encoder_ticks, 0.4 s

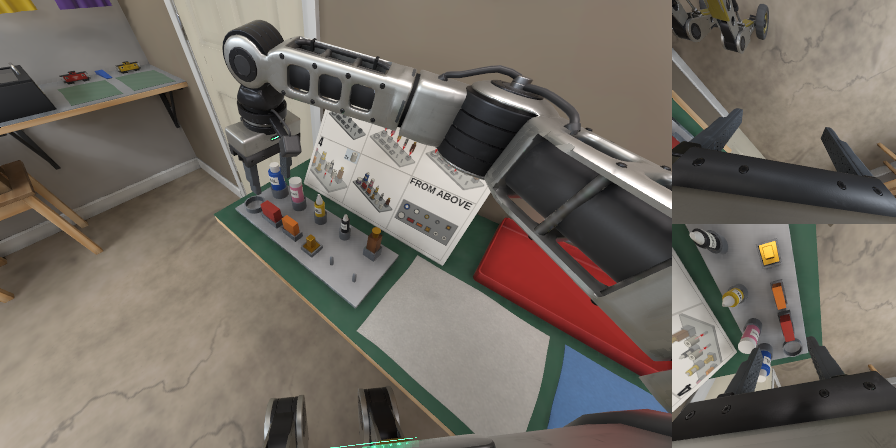R joints 89 -2 -79 67 81 -90 24, 498 90 140, 12 13 -98, -69 72 1, 62. L joints -60 82 88 122 102 -115 27, 272 419 206, 0 0 -100, 0 100 0, 110. Torso joints 345. Base. Head -5 48. Camera 118 -6 417, 67 -6 -74, -9 -100 0
3064,2030,1146,2808,2974,1027,2322,62,1362,2985,3049,3437,3209,739,2357,110,345,0,0,2048,1992,2594

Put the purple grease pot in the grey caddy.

3057,2247,1158,3108,2998,996,2455,62,1365,2989,3053,3434,3213,733,2360,110,342,0,0,2048,1991,2594
